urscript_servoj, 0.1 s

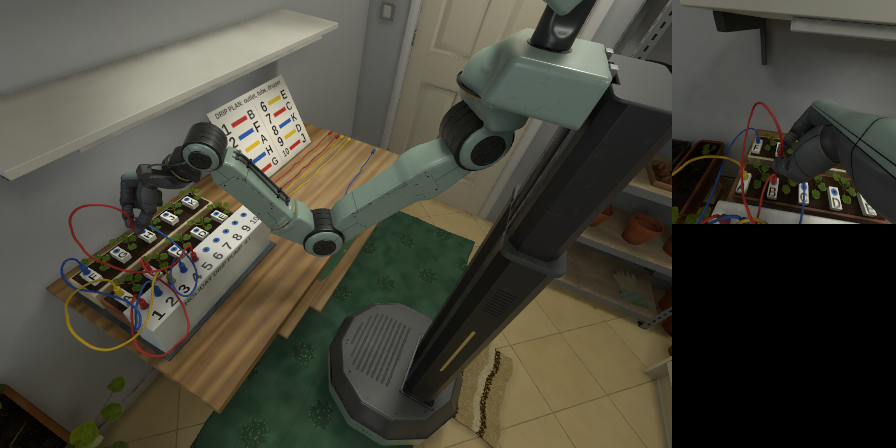R joints -36 42 102 -9 -98 51, 654 424 1071, 9 50 -86, 99 -17 0, 0, tips 20 42 148, 22 69 150, 8 54 76, -14 51 68. Torso joints 569. Base. Camera 80 674 1613, 27 -64 -72, -88 -47 9
servoj([-0.6302, 0.7321, 1.7786, -0.1538, -1.7103, 0.8941])
rq_move(254)
set_thumb([0.020, 0.042, 0.148])
set_index([0.022, 0.069, 0.150])
set_middle([0.008, 0.054, 0.076])
set_ring([-0.014, 0.051, 0.068])
set_torso([0.569])
set_base([0.000, 0.000, 0.0000])

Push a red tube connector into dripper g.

servoj([-0.5864, 0.7496, 1.6618, -0.1224, -1.6120, 0.8834])
rq_move(255)
set_thumb([0.022, 0.055, 0.144])
set_index([0.024, 0.057, 0.146])
set_base([0.000, 0.000, 0.0003])
